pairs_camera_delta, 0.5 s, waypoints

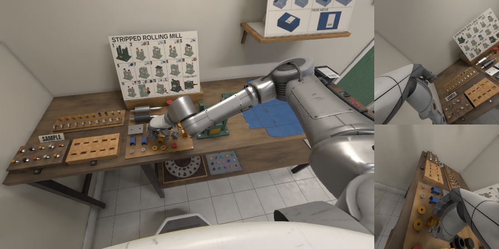R -124 63 671, 0 62 78, -97 -19 15, 31, tips 15 27 134, 25 74 135, 6 74 135, -11 75 131. L -568 -74 259, 0 62 78, 16 77 -62, 104, tips 9 10 133, 25 -112 135, 6 -113 135, -11 -113 131. Base. Head -9 51. Camera 603, 0 -62 -78

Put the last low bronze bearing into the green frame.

R: position x=+0 y=+12 z=+16 rotation rx=+0.0 ry=-0.5 rz=-0.8 grip=-7 thumb thumb_x=+0 thumb_y=+4 thumb_z=+0 index index_x=+0 index_y=-2 index_z=+0 middle middle_x=+0 middle_y=-1 middle_z=+0 ring ring_x=+0 ring_y=-2 ring_z=+0 | L: position x=+0 y=+0 z=+0 | base forward=+0 left=+0 turn_left=+0.0
